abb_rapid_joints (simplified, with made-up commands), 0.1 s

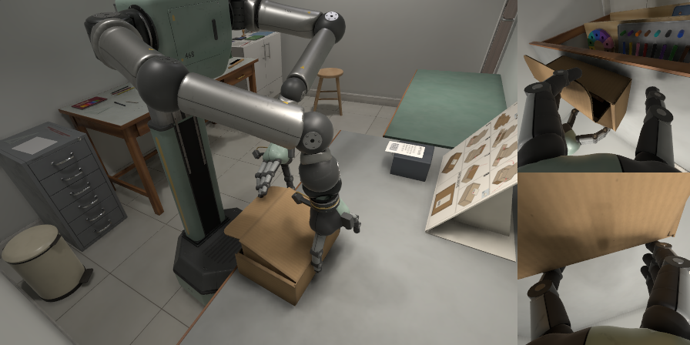R joints 84 21 -106 50 -61 12 38, 700 -185 848, 11 17 -98, 7 98 18, 119, tips 0 -69 145, 23 68 147, 0 67 146, -23 67 146. L joints 81 20 -115 107 -23 -27 67, 483 -113 861, 30 -57 -77, 14 82 -55, 126, tips 0 76 145, 23 -40 146, 0 -70 149, -23 -84 142. Torso joints 768. Base. Camera 874 -616 1388, -55 61 -58, 78 62 -9
T_ROB_R: MoveAbsJ [83.5,20.5,-106.0,50.0,-60.8,11.7,37.9], v10, fine, tool0;
T_ROB_R: g_MoveTo 118.7;
T_ROB_R: Set_thumb [0.0,-69.2,144.7];
T_ROB_R: Set_index [23.0,67.5,146.5];
T_ROB_R: Set_middle [0.0,67.2,146.4];
T_ROB_R: Set_ring [-23.0,67.4,146.5];
T_ROB_L: MoveAbsJ [81.5,19.7,-115.3,106.7,-23.4,-27.0,66.9], v10, fine, tool0;
T_ROB_L: g_MoveTo 126.1;
T_ROB_L: Set_thumb [0.0,76.0,145.0];
T_ROB_L: Set_index [23.0,-39.8,146.5];
T_ROB_L: Set_middle [0.0,-69.8,148.7];
T_ROB_L: Set_ring [-23.0,-84.2,141.7];
Set_torso [768.2];
Set_base [0.0,0.0,0.0];

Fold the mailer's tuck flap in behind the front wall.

T_ROB_R: MoveAbsJ [83.5,20.5,-106.0,50.2,-60.8,11.6,37.9], v10, fine, tool0;
T_ROB_R: g_MoveTo 119.1;
T_ROB_R: Set_thumb [0.0,-69.6,144.5];
T_ROB_R: Set_index [23.0,67.5,146.0];
T_ROB_R: Set_middle [0.0,66.9,146.5];
T_ROB_R: Set_ring [-23.0,67.0,146.1];
T_ROB_L: MoveAbsJ [80.7,20.9,-116.4,107.2,-18.0,-29.3,61.3], v60, fine, tool0;
T_ROB_L: Set_thumb [0.0,75.2,144.5];
T_ROB_L: Set_index [23.0,-38.6,146.0];
T_ROB_L: Set_middle [0.0,-69.3,148.9];
Set_base [0.0,-0.2,0.0];
